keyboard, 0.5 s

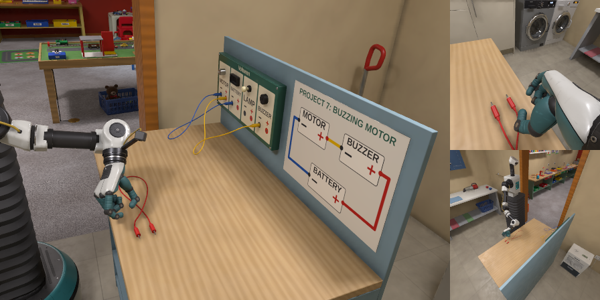R -226 597 783, 45 87 -21, -42 0 -91, 18, tips 17 24 106, 17 70 108, 7 43 74, -10 40 66, -21 39 59. Base. Camera 1464, 2 45 89, 100 -5 0

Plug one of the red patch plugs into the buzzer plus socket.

> d18 f18 s14
